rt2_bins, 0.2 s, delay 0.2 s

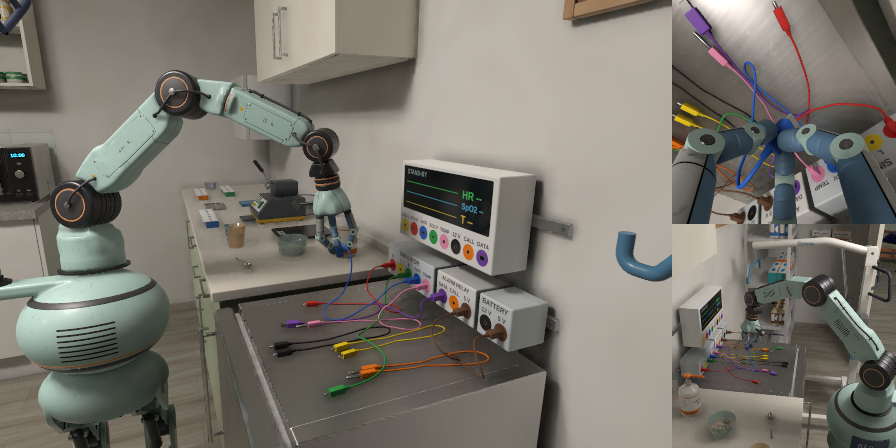R -309 -572 177, -2 -16 -99, 30 -94 14, 8, tips 0 -16 146, 3 1 140, -14 9 146. Base. Camera -1229 -205 483, 90 -35 -24, -37 -93 0

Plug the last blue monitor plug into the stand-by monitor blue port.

0 123 114 135 108 111 90 255 128 128 128 128 128 128 128 128 128 128 128 128
